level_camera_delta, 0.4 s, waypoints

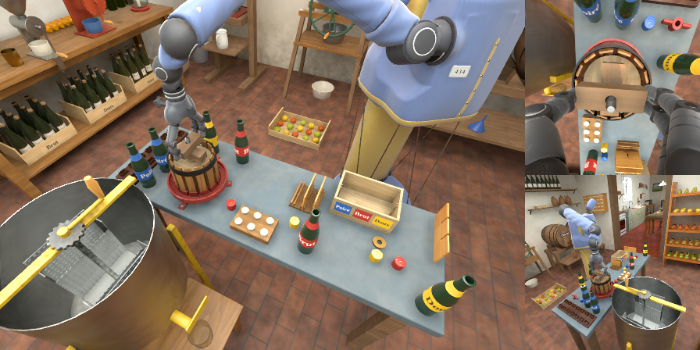R -251 591 668, 0 100 -1, 40 1 92, 105, tips 0 -66 177, 15 61 178, -15 60 178. Base. Camera 824, 1 75 66, 100 -1 0

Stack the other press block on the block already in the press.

R500504500501499500486t500516500i500486500m500486500 B500500500
